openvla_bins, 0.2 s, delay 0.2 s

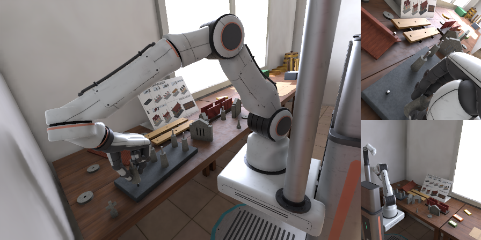R -161 179 596, 14 90 42, 43 -44 79, 17, tips 22 45 176, 34 83 178, 9 83 178, -14 61 79, -31 59 72. Base. Camera 1255, -13 -92 -38

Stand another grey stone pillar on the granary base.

128 128 128 128 128 128 4 128 128 128 128 128 128 128 128 128 128 128 128 128 128 128 128 128 128
